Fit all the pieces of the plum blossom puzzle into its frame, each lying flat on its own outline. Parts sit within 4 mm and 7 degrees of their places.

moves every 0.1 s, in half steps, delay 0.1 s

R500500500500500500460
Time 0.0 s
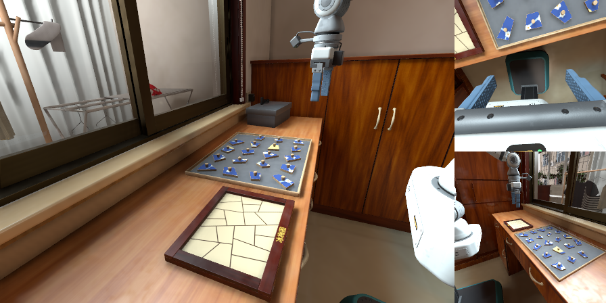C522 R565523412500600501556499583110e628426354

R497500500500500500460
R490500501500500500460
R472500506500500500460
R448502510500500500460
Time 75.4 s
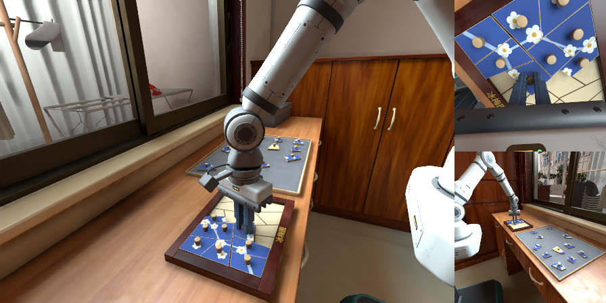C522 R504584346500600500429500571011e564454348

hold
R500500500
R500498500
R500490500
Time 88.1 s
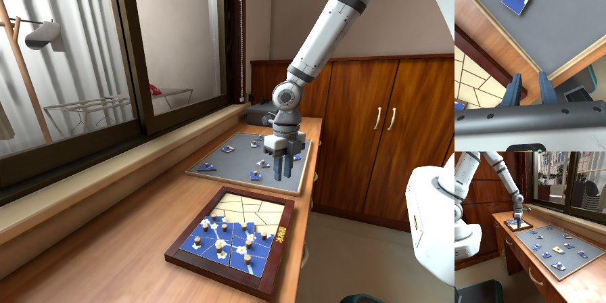C522 R536576392499600500587501550026e585441369

R554500627
R554500627501498499500
R555500629
R552500629
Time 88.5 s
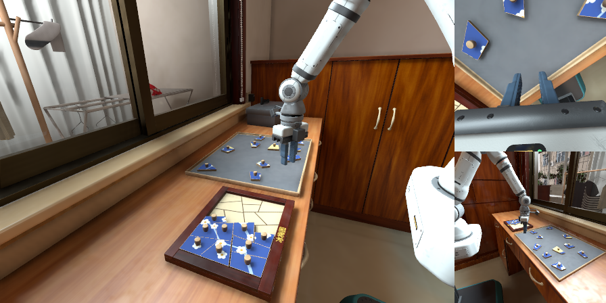C522 R547576418500600500586500551026e590442382

R552500629
R552502629
R554500630
R554502627500500500500
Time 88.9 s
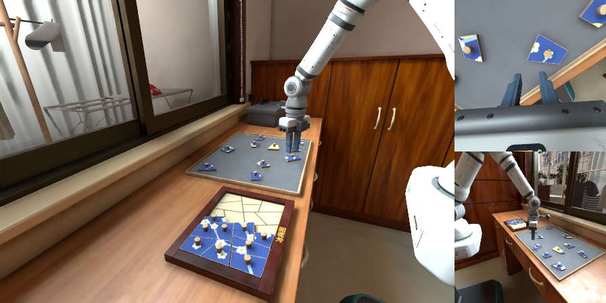C522 R558576443500600500586500551026e595445395

R552506623
R545512610
R535520589
R524522558
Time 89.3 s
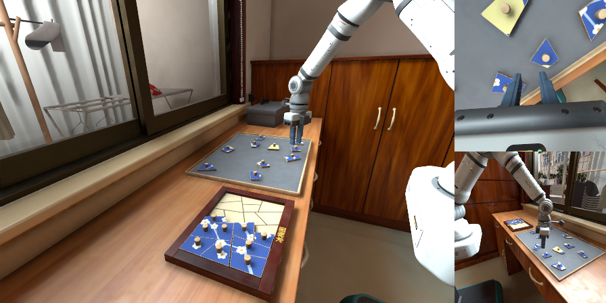C522 R568577467500600499586501551026e600452408

R513520530
R504512510
R500506503
hold
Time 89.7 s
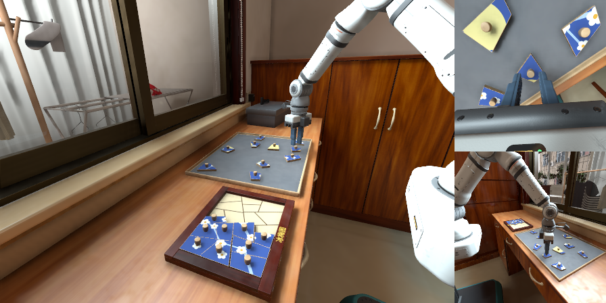C522 R571581472500600500586500551026e601456414

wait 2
R500504500
R501508501
R501516501
R500518500
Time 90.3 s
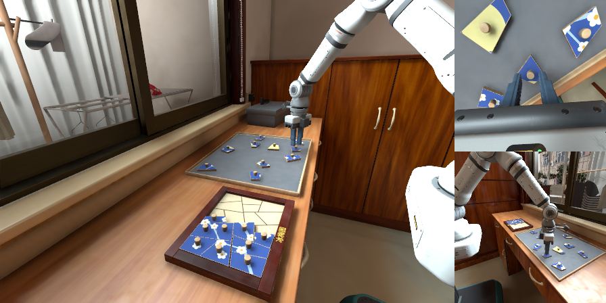C522 R571582473500600500586500551026e601457414

R500518500
R500512500
R500508500
hold
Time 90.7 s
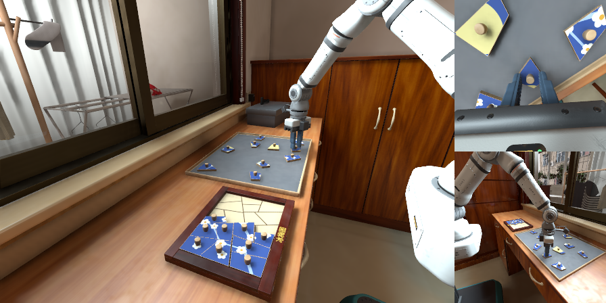C522 R571585473500600500586500551026e600459416

R500500500
hold
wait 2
R500500500500498500474
hold
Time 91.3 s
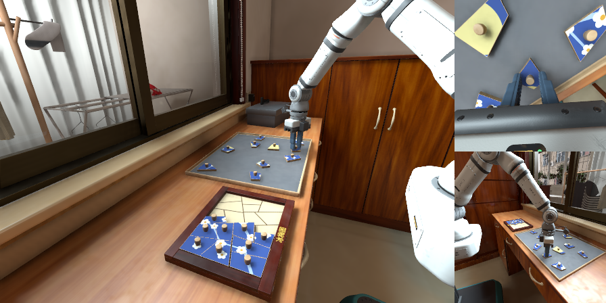C522 R571585473500600500586500551026e600459416

hold
hold
hold
hold
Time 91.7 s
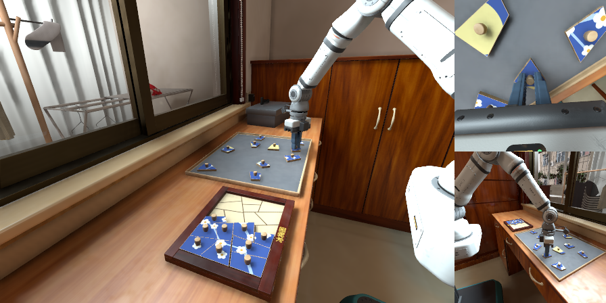C522 R571586473500600500586500552012e600459416

R500498500
R500490500
R499480499
R494468492500498500500
R486460480500492500500
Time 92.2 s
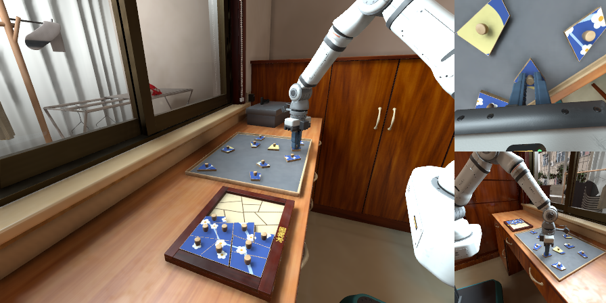C522 R571584473500600500586500552012e600458415

R469458458500482500500
R452462435500472500500
R435474412500462500500
R425486402500456500500
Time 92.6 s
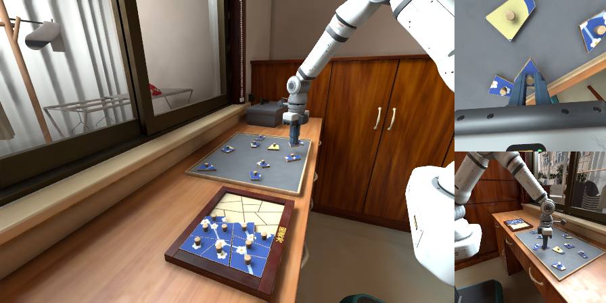C522 R565576465500600500579500561012e599452408

R421496395499454501500
R421498395499454501500
R421498395499454501500
R421500395500454500500
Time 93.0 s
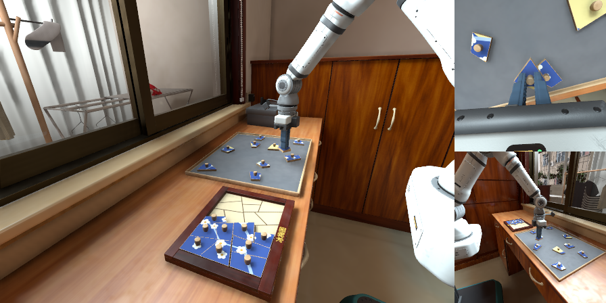C522 R549574445500600500557500582012e592448396

R421500395499454501500
R421500395499452501500
R421498395499452501500
R421500395500454500500
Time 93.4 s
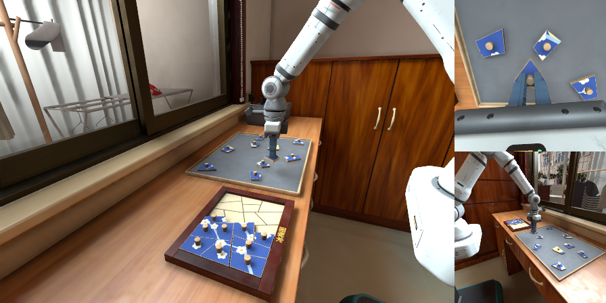C522 R533574424500600500527500596012e584447386

R421500395500454500500
R421500395497454500500
R421500395497454500500
R419500397499454501500
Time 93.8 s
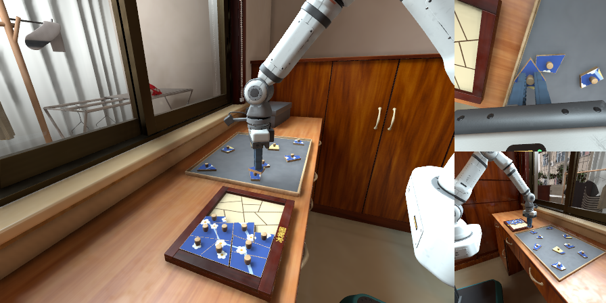C522 R517574402500600501495499600012e576448375

R421500395499454501500
R421500395499454501500
R422500400499456501500
R428500405500458500500
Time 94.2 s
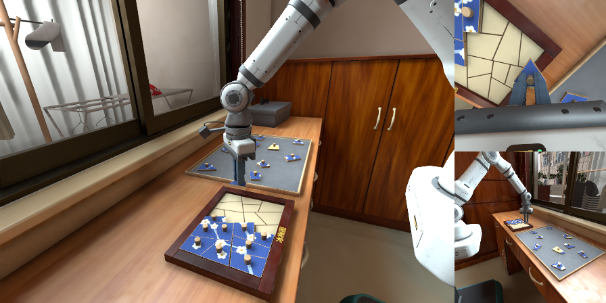C522 R501574381500600500463500593012e568452365

R443506424500466500500
R459514445499476501500
R477522472499486501500
R489526489
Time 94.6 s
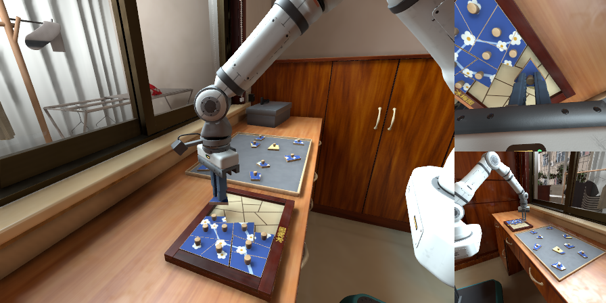C522 R489576365500600500442500581012e561458357

R497524497
R500518500
hold
hold
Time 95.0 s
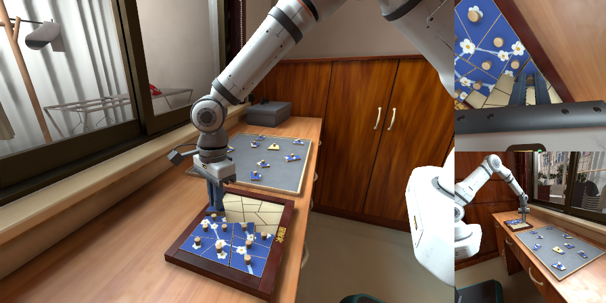C522 R488580363500600500440500580012e558460357

R500500500
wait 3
R501504499500498500500
R503506500
R503510500
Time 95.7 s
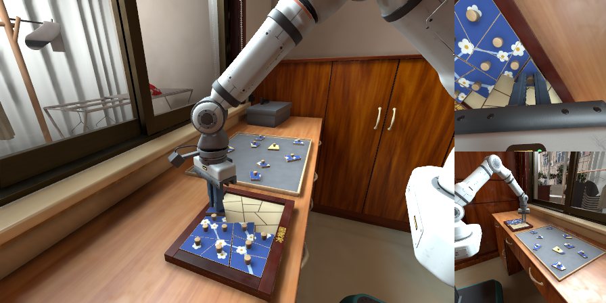C522 R488581363500600500439500579012e558461357

R500510500
R499510501
R497508500
R499506501
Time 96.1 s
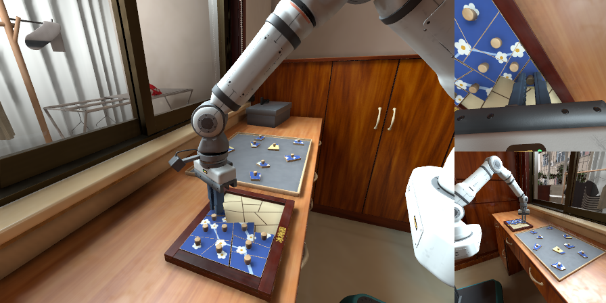C522 R488583364500600500439500579012e557462357

hold
hold
R500502500500500500514
hold
hold
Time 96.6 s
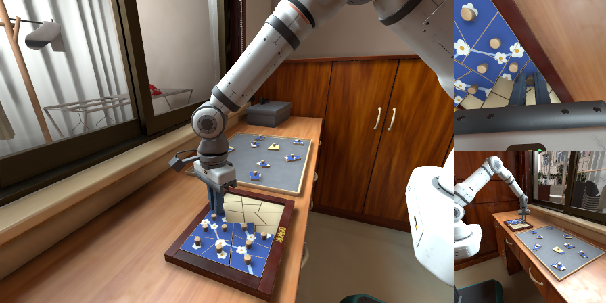C522 R488584364500600500439500579012e556462357

hold
R500500500
hold
R500494500
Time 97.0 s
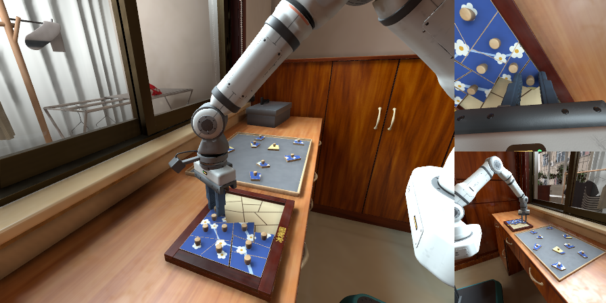C522 R488584364500600500439500579026e556462357

R500486500
R500474506500502500500
R501466516500506500500
R504466538500514500500
